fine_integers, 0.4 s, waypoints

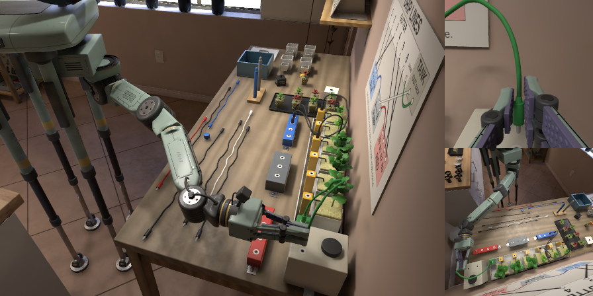R 793 -721 176, 91 -41 4, -41 -91 2, 10. Base. Camera 610 -1104 724, 4 78 -63, 100 -6 -1
79280,-72128,17600,19446,-3896,20100,1025,0,0,0

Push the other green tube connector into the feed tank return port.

79549,-72113,17309,19406,-4028,20110,2,4,19,1
